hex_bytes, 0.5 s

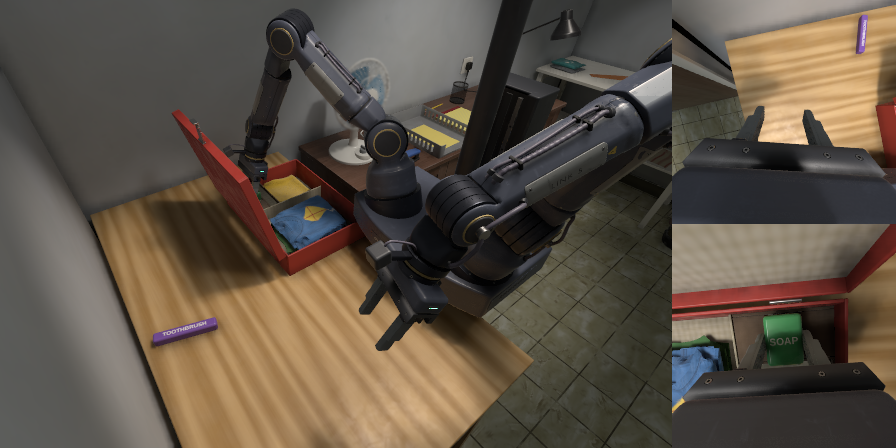R -276 724 979, -25 95 -19, -60 0 80, 52. L 71 482 318, -40 91 -14, -33 0 94, 55. Base. Camera 802, 1 66 75, 100 -2 0

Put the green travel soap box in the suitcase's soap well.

7FB80286680080080090F8008008008008008007F3800800800
